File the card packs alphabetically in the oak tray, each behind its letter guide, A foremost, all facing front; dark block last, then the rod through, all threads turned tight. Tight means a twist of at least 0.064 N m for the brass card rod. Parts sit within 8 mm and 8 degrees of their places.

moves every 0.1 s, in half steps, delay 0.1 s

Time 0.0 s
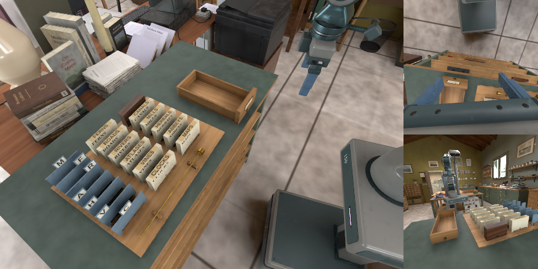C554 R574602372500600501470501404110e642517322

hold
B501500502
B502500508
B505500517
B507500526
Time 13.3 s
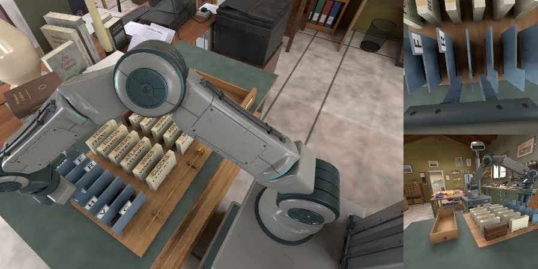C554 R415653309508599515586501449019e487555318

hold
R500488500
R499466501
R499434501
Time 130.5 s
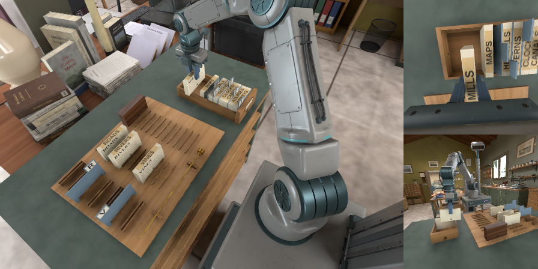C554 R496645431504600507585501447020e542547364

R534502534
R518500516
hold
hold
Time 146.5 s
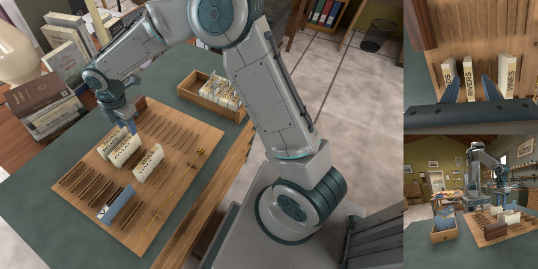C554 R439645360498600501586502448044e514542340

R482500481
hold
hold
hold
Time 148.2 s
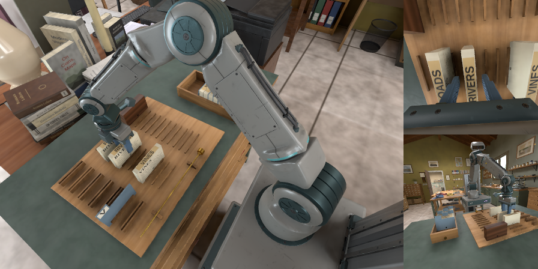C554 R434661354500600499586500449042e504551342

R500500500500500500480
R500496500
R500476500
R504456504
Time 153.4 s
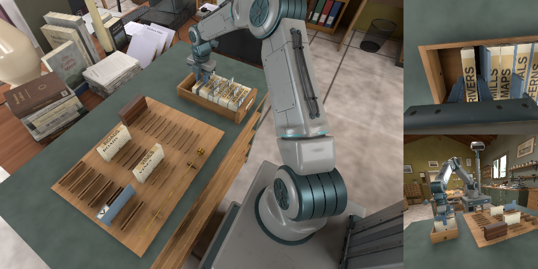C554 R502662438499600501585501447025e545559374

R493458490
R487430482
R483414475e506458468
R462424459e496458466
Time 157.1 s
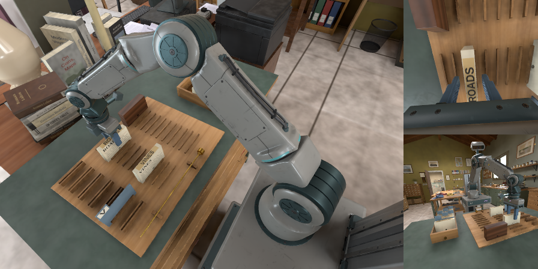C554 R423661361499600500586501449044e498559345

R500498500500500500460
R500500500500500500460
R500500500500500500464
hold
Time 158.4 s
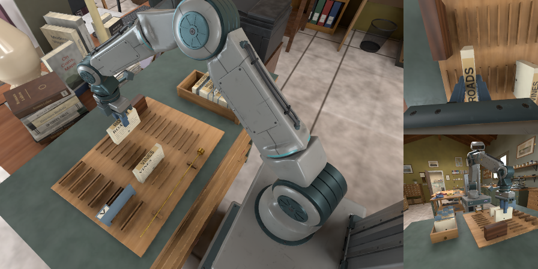C554 R435649375500600501586501449020e509551348

R578488586
R578488586
R578488586501502499500e550496531
R577490584503502497500e547500528
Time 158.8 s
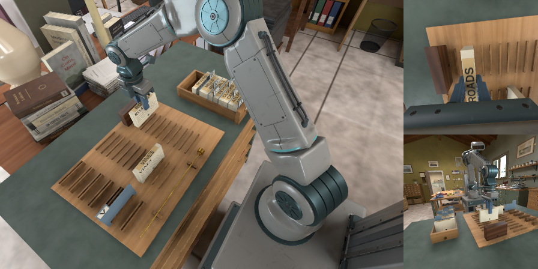C554 R450647393501600502585501448020e518548353

R577490584
R577490584504500499500
R577488584
R577490584503500497500
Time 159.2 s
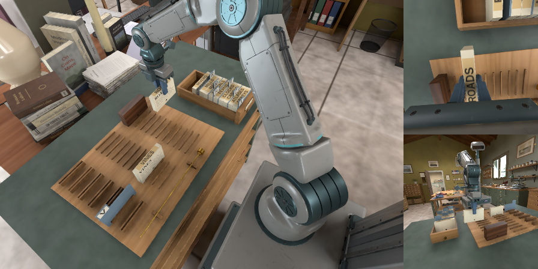C554 R466645411502600504585501447020e528548359

R577496584503502497500
R577500584
R576504583504502499500
R570506577
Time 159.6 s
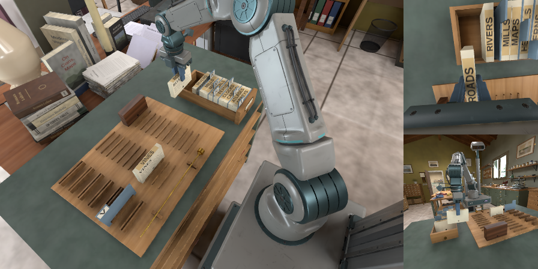C554 R482644428503600506585501447020e535551365

R554506562503500497500
R539504543
R519502521
hold
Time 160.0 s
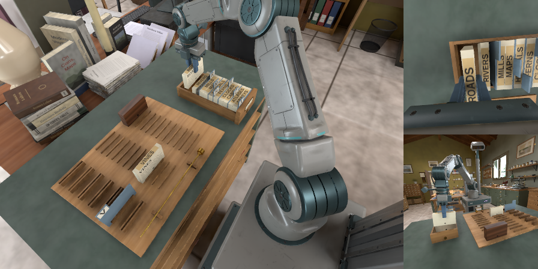C554 R494645442504600508584500446020e539556370

hold
hold
hold
R499510499
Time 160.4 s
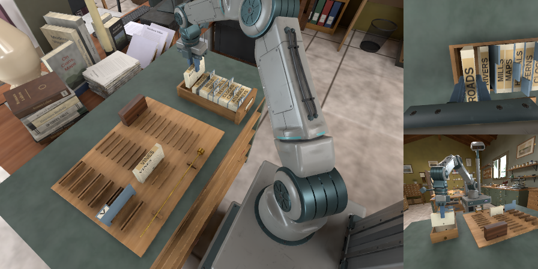C554 R494645442505600508584500446020e539556371

R497520497
R496526493500500503500
R496524493
R499530499496500504500
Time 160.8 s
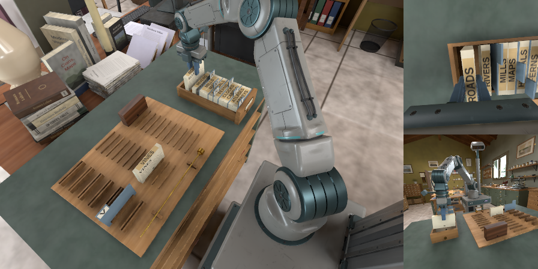C554 R494650442503600508584501446020e539557371

R501538501491500505500
R503546503488500505500
R506542500490500507500
R516530491
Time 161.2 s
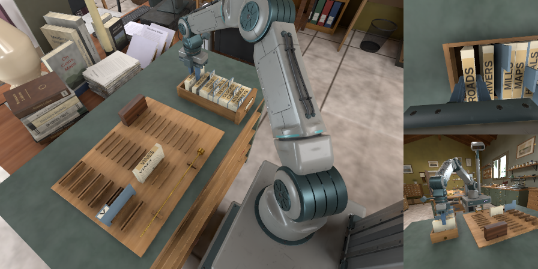C554 R494657442501600502584501446020e540562375

R526516484
R520504487500500500500
R510502493
R500504500
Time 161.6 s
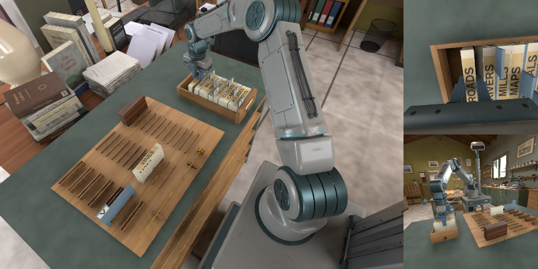C554 R498661440499600501584501446020e543562375

R499506501
hold
R499502501
hold
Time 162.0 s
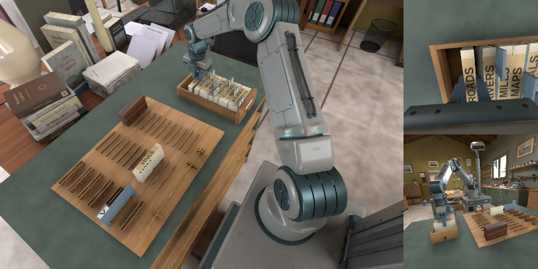C554 R498661440499600501584501446020e543562376

hold
R499502501500500500510
R499502501500500500505
hold
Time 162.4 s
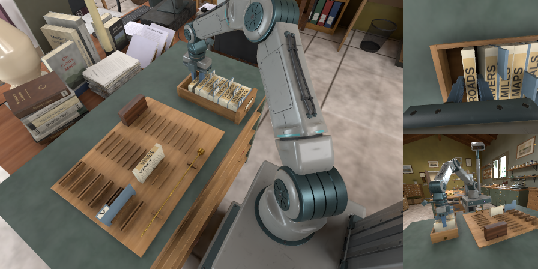C554 R497662441499600501584501446028e543563376

hold
R499488496
R495468491
R491440484
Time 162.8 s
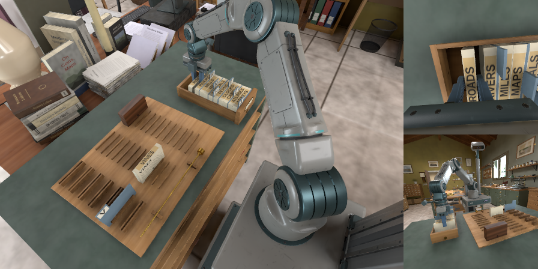C554 R497660440499600500584501446025e542562376

R485416478
R476416459
R466436433500500500500
R459464413501500499511
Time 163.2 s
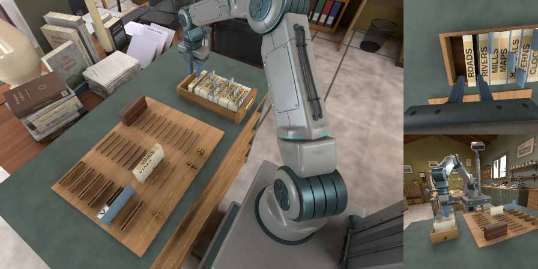C554 R494645434499600501584501446025e543554370

R455482403503500497500
R456494399503500497500
R456498399
R456498399501498499500
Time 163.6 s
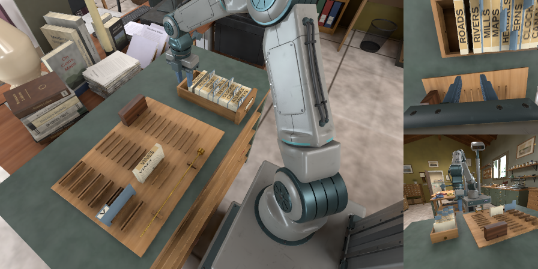C554 R485642413501600503584501446036e540543358

R454496399503498497500
R455496397
R455498397503500497500
R456498399e482480460
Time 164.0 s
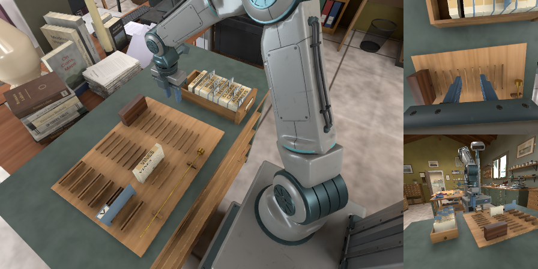C554 R476641392502600505585501447036e536536347

R455498400503500497500
R456498399
R455498397503498497500
R454496399
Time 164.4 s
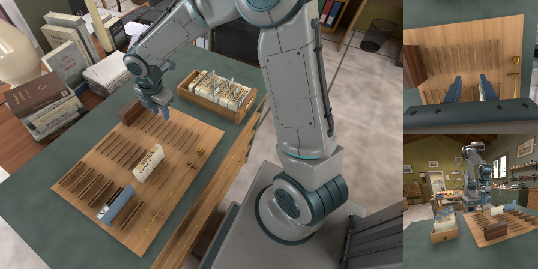C554 R467641371503600507585501447036e531532339

R455496400504498499500
R455498400
R455498397503500497500
R455498400
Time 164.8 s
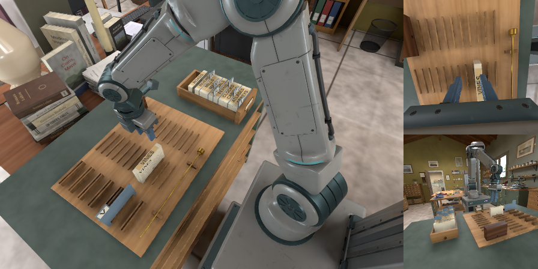C554 R458640350504599510585502448036e526530330

R455498400503500497500
R455498400
R455498397503498497500
R455498397
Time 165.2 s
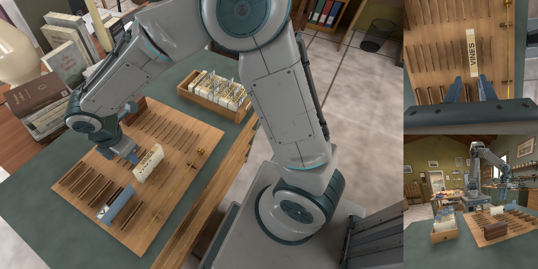C554 R449640329506599512585501448036e518531323

R455498397503498497500
R456498402
R457498406504500499500
R464498422
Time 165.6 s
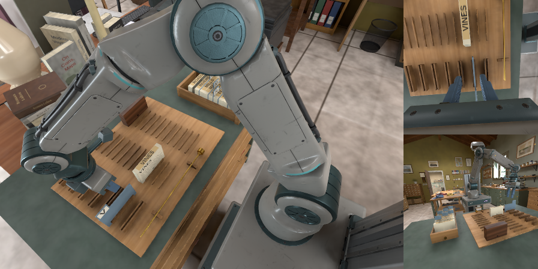C554 R440639308507599514586501449036e510534316

R473500441
R485500465
hold
hold
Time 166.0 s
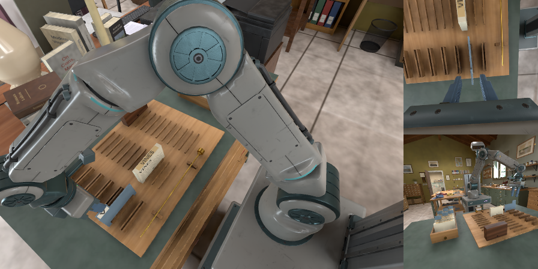C554 R435639297508599515586501449036e504537311

hold
R500500500
R500510500
R501526499
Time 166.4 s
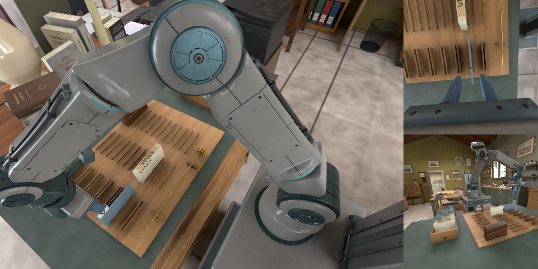C554 R435639297507599515586501449036e504537311

R501542499501498499500
R500554497
R499552499
R500544500
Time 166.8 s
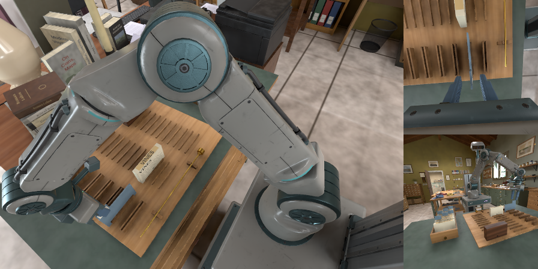C554 R435648296508598515586501449036e500540311

R501526501
hold
R500502500
hold
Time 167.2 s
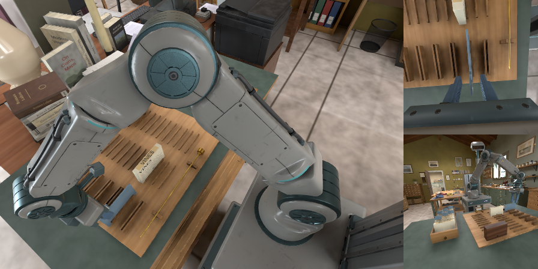C554 R435653297508599515586501449036e497543311

R500500500500500500464
hold
hold
hold
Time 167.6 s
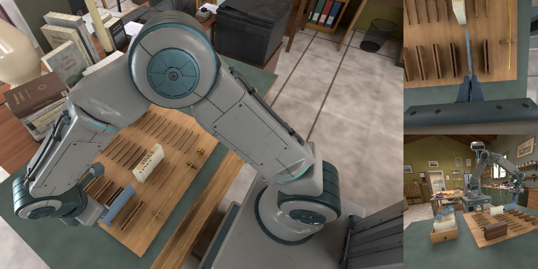C554 R435653297508599515586501449003e497543311

R500488500
R501466499
R509440495e531474504
R523418490
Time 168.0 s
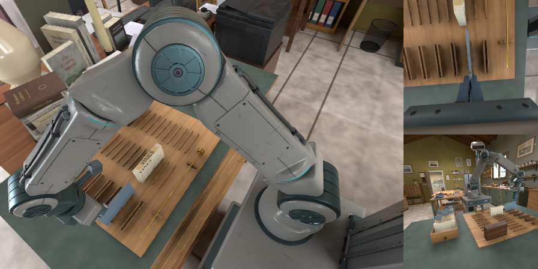C554 R435649296508599515586501449003e498541311

R537412504
R544422533
R544446568
R540474594500502497500
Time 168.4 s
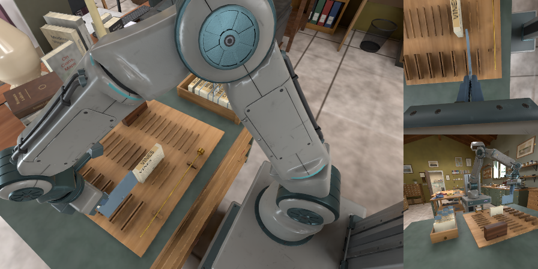C554 R443632300507598516586502449003e510532311

R535492603
R531500608
R532500609
R532498609503500500500
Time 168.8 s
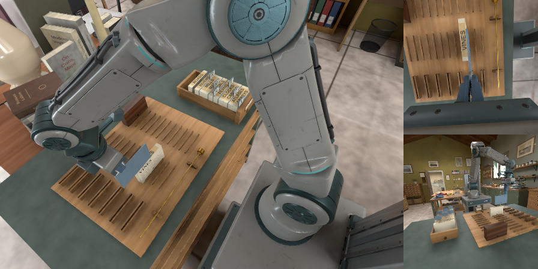C554 R450631321509598516586501449003e519528316

R532498606
R532500606503502497500
R532500606
R531500608
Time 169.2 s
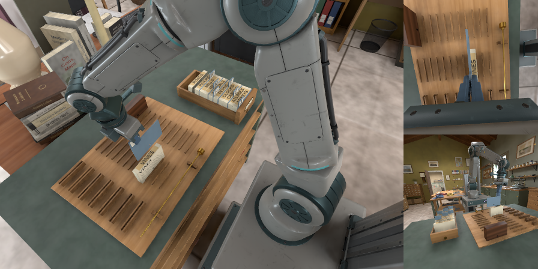C554 R456630344510598517586501448003e524528321

R532500606
R533498608503500500500
R533498608
R531498608
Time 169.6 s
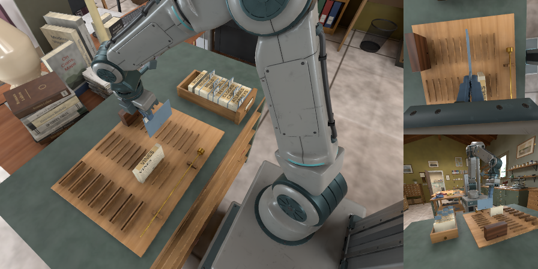C554 R462630366510598518585501448003e527529328

R531500608501502499500
R531500608503502497500
R532500606
R532500606
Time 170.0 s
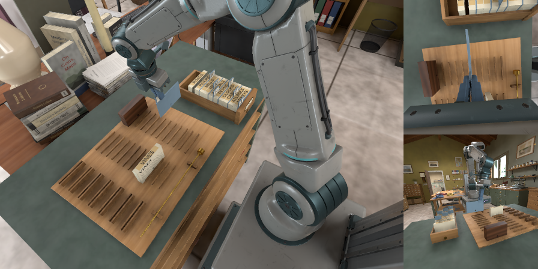C554 R468630388511598519585500447003e529532336

R533500608503500500500
R535502606
R539508602504500499500e510532553
R545518600
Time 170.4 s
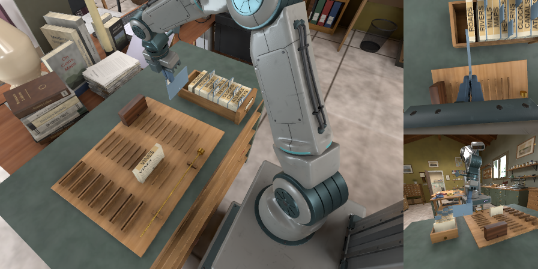C554 R475631410511597520585501447003e530537346

R548524594503502497500
R550528587
R545526570504502499500
R536520551
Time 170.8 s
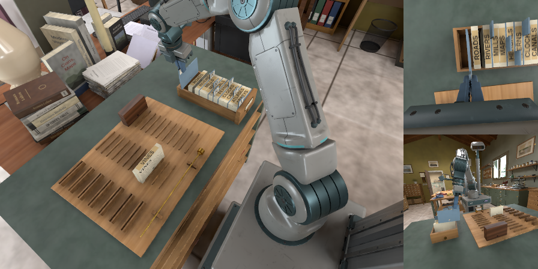C554 R485636430513597521584500446003e532544356

R521512529
hold
hold
hold
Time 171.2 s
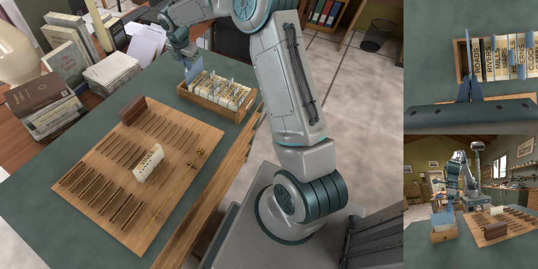C554 R488638435513597522584501446003e533547360

R500498500
hold
R499504499
R496514493501498499500
R495522491
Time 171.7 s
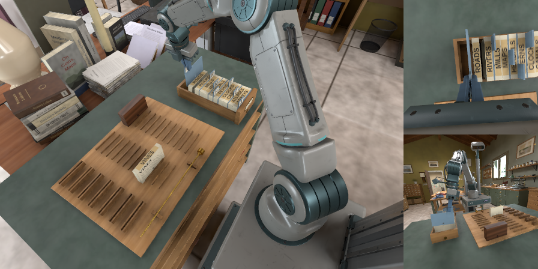C554 R488639435513597522584501446003e533547360

R495524491
R497526497497500503500
R501532501494500505500
R504540504490500507500
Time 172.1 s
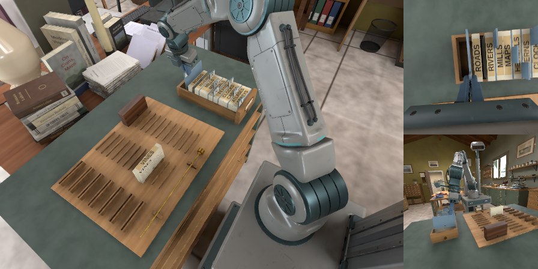C554 R488644434513597522585501447003e532548361

R507544505488500505500
R508536500489500502500
R512522495492500500500
R516508491
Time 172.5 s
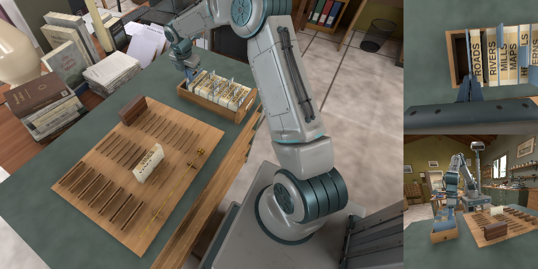C554 R489652435510598515585499447003e533553366

R519502488499500499500
R516500488
R510498493501500501500
R504500496504500507500
